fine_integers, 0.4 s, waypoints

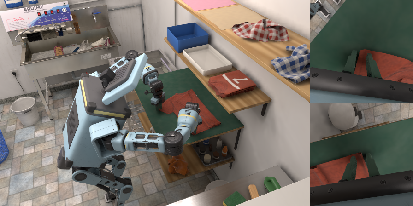R 576 -195 899, 6 -1 -100, -100 -1 -6, 25. L 456 107 899, 5 3 -100, 81 59 6, 24. Base. Camera 45 -1214 2092, 21 74 -64, 95 -32 -5
57589,-19487,89925,-22098,21859,-710,2466,45605,10697,89869,14102,27713,736,2414,0,0,0

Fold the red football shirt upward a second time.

57924,-19461,89774,-22042,21904,-626,1705,45828,10917,89590,14267,27648,715,1750,3,1,4
